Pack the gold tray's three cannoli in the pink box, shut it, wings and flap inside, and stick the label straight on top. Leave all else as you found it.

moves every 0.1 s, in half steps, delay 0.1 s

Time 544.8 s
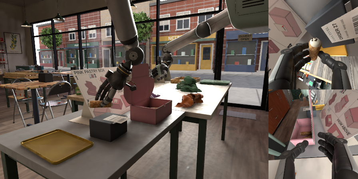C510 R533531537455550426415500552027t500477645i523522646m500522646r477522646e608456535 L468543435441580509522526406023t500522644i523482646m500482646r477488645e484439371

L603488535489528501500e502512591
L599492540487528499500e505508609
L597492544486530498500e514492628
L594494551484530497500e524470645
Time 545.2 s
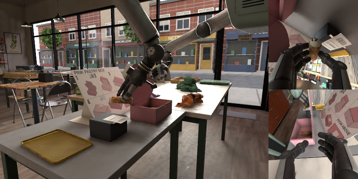C510 R533531537455550426415500552027t500477645i523522646m500522646r477522646e608456535 L490541443443581515500518402023t500522644i523482646m500482646r477488645e484442389

L590496559480530495500e537458651
L583498566478530494500e543458632
L575500572478530491500e549454611
L567504581477532490500e548468588
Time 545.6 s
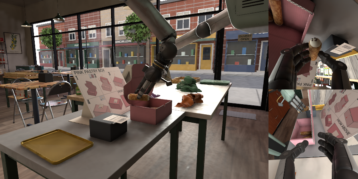C510 R533531538455550426415500552027t500477645i523522646m500522646r477522646e608456535 L509541457450585515477504403023t500522644i523482646m500482646r477488645e492435419

L556508585475532489500e539488562
L544520580474532487500m500507498r500503500e531504546
L528532565477530487500e524526527
L509548541484520491500e513542512
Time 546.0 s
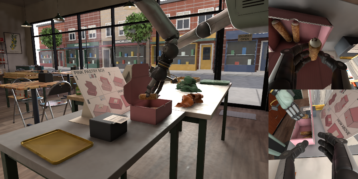C510 R533531538455550426415500552027t500477645i523522646m500522646r477522646e608456535 L520545475461592509454489412023t500522644i523482646m500482646r477487646e502431435

L492560512493508496500e506542503
L489566498
L490560496e499548489
L493554496503500500500e499558480
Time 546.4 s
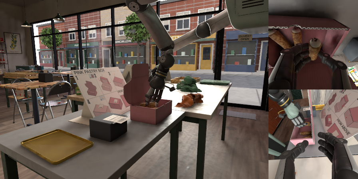C510 R533531538455550426415500552027t500477645i523522646m500522646r477522646e608456535 L519559478464593506448485416023t500522644i523482646m500482646r477488646e504440438

L497548497e502550486
L500540497
L501530499i500510498m500508498
L501514499
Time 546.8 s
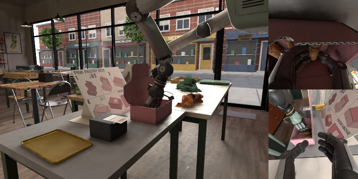C510 R533531538455550426415500552027t500477645i523522646m500522646r477522646e608456535 L518569478464593506448486416023t500522644i523482646m500482646r477488646e505451435

hold
L501504496
hold
L500498497500500500500
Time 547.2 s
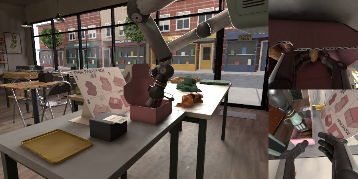C510 R533531538455550426415500552027t500477645i523522646m500522646r477522646e608456535 L518570478463593507448486415022t500522644i523481648m500482647r477488646e505452435

Li500511495m500508497
hold
hold
L500498497500500500500
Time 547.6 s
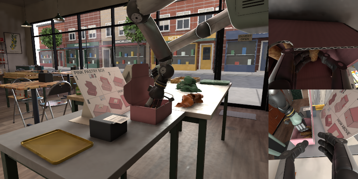C510 R533531538455550426415500552027t500477645i523522646m500522646r477522646e608456535 L518569478463593507448486416022t500522644i523481647m500482646r477488646e506452435

hold
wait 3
Lt500493498i500506498m500504499r500501500
Lt500499500i500501500m500501500r500501500
L501500499t500501500i500499500m500499500r500499500
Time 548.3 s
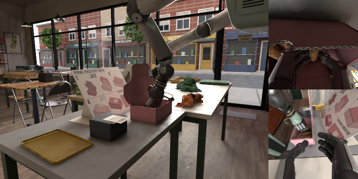C510 R533531538455550426415500552027t500477645i523522646m500522646r477522646e608456535 L518569478462592507448486416023t500522644i523481647m500482647r477488646e506452435

hold
Lt500501499i500499499m500499499r500498500
Lt500501500m500499500r500497501
Lt500505500i500495499m500495500r500493500
